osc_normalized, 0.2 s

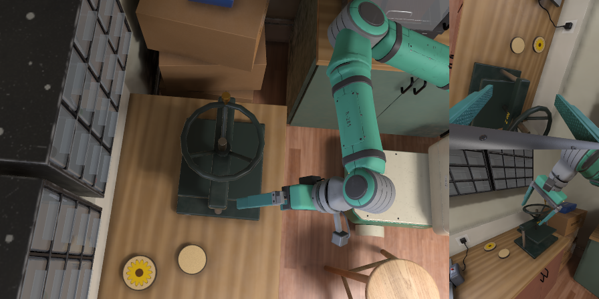R 642 299 1210, 62 2 -79, 78 13 61, 128. Camera 731 449 2166, 1 -28 -96, -100 -8 1

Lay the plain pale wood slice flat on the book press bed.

[-0.003, 0.111, -0.089, 0.119, -0.037, -0.042, -1.00]
